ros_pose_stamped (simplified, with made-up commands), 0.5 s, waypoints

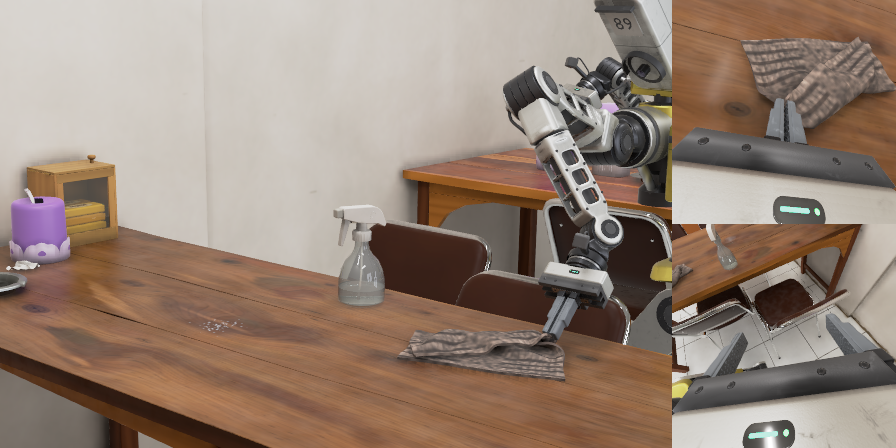R 330 -6 284, 34 76 -55, 93 -34 10, 110. L -124 676 35, -3 75 -66, 100 5 0, 3. Camera -1032 2164 583, 67 -71 -21, -73 -69 0
right_pose: {position: {x: 0.3302, y: -0.0064, z: 0.2835}, orientation: {x: -0.710, y: -0.523, z: -0.410, w: 0.234}}
right_gripper: {position: 0.1100}
left_pose: {position: {x: -0.1243, y: 0.6758, z: 0.0346}, orientation: {x: -0.628, y: -0.658, z: -0.287, w: 0.300}}
left_gripper: {position: 0.0033}

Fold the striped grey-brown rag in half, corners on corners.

right_pose: {position: {x: 0.3302, y: -0.0066, z: 0.2836}, orientation: {x: -0.710, y: -0.523, z: -0.410, w: 0.235}}
left_pose: {position: {x: -0.1675, y: 0.7279, z: 0.0980}, orientation: {x: -0.699, y: -0.578, z: -0.325, w: 0.269}}
left_gripper: {position: 0.0000}
